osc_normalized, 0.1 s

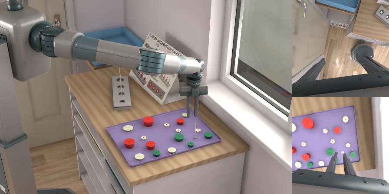R 540 -616 130, 0 1 -100, 75 -66 -1, 24. L 384 544 435, 0 0 -100, 0 -100 0, 128. Base. Camera -868 -1659 1238, 63 60 -50, 69 -73 -1

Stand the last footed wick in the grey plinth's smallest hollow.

[0.002, -0.025, -0.020, 0.000, 0.000, 0.000, 0.63, 0.000, 0.000, 0.000, 0.000, 0.000, 0.000, -1.00, 0.000, 0.000, 0.000]
